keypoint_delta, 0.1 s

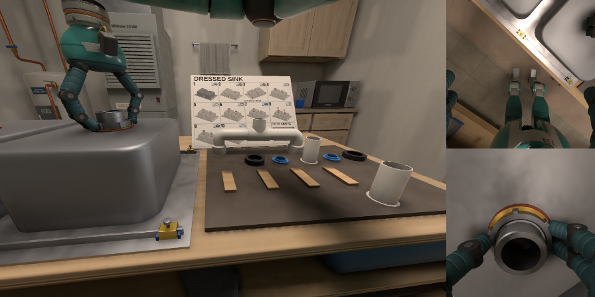R -223 48 306, -1 100 -1, -60 -1 -80, 56, tips 0 -37 145, 12 34 146, -12 37 147. L -309 -154 107, 0 100 0, 70 0 72, 126, tips 0 75 145, 12 -74 147, -12 -74 147. Base. Head -46 20. Camera 196, 0 34 94, 100 0 0

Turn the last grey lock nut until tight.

R499500501502500504497500496t500497500i500501500m500503500 L500500500 B500500500
